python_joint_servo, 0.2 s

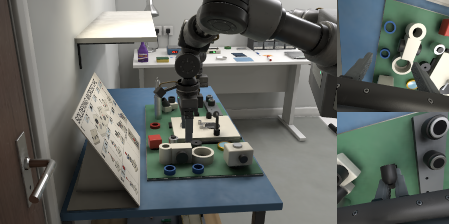R joints 103 26 -127 86 -59 14 -139, 582 -263 832, 0 1 -100, -94 -33 0, 10. L joints 117 29 -126 110 -61 15 7, 506 234 922, 0 -1 -100, 34 -94 0, 81. Torso joints 678. Camera 304 1162 1360, 25 -89 -37, -96 -27 -1
right.servo_j([1.789, 0.449, -2.208, 1.498, -1.035, 0.244, -2.430])
right.gripper.move(0.010)
left.servo_j([2.040, 0.497, -2.192, 1.915, -1.073, 0.264, 0.131])
left.gripper.move(0.081)
torso.move(0.678)

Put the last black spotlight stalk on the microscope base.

right.servo_j([1.848, 0.462, -2.191, 1.533, -1.073, 0.277, -2.414])
right.gripper.move(0.000)
left.servo_j([2.042, 0.500, -2.191, 1.922, -1.073, 0.262, 0.133])
